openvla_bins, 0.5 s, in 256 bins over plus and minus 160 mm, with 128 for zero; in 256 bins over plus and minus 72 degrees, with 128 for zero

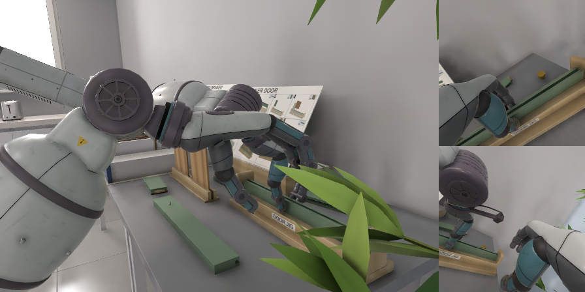R 85 61 453, 53 81 25, 83 -55 1, 70, tips 21 13 153, 30 103 155, 6 103 155. L 162 130 680, 5 98 19, -89 13 -44, 20, tips 21 -38 153, 30 -78 155, 6 -78 154. Base. Camera 342, -4 -98 -21

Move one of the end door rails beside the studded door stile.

128 128 128 128 128 128 151 128 128 128 128 128 128 128 128 128 128 127 128 128 128 128 78 128 133 128 128 123 128 128 123 128 128 128 128
